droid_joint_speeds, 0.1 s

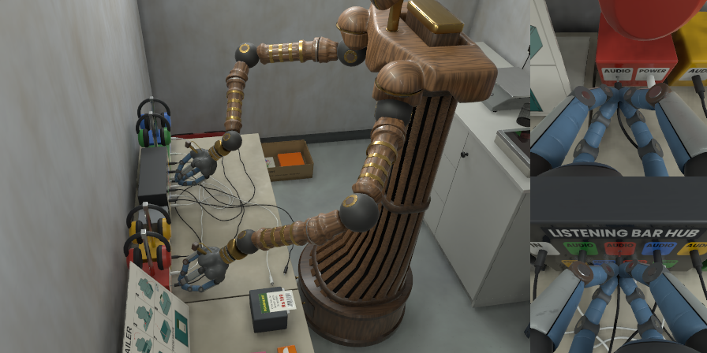R joints 23 85 -119 99 20 -65 -118, 839 -33 108, 79 1 -61, -42 -71 -56, 6, tips 0 -13 180, 12 0 180, 1 13 179, -13 -1 179. L joints 64 83 -126 93 1 -29 -126, 837 465 52, 81 1 -59, 42 -71 57, 5, tips 0 12 177, 9 0 177, 3 -13 178, -12 3 179. Torso joints 414. Base. Camera 723 1539 1381, -12 -76 -63, -99 15 1

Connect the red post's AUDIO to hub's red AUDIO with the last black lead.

[-0.01, 0.01, 0.01, -0.02, 0.03, 0.02, -0.02, 1.00, 0.000, 0.000, 0.000, 0.000, 0.000, 0.000, 0.000, 0.000, 0.000, 0.000, 0.000, 0.000, -0.03, 0.03, 0.00, -0.02, 0.03, 0.01, 0.00, 1.00, 0.000, 0.000, 0.000, 0.000, 0.000, 0.000, 0.000, 0.000, 0.000, 0.000, 0.000, 0.000, 0.000, 0.000, 0.000, 0.00]
